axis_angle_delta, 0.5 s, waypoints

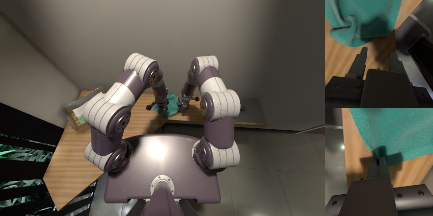R 420 -147 836, 1 1 -100, 96 29 1, 4. L 373 8 906, 0 0 -100, -92 -40 0, 48. Base. Head 0 63. Camera 6 -1 1662, 45 0 -89, 0 -100 0

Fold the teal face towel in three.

right position: 1.0 -4.1 0.3; rotation: -0.99 0.14 0.08 0.5; gripper: 0.2
left position: 0.9 -2.9 -1.4; rotation: 0.04 -0.02 1.00 1.4
base: 0.0 0.0 0.0
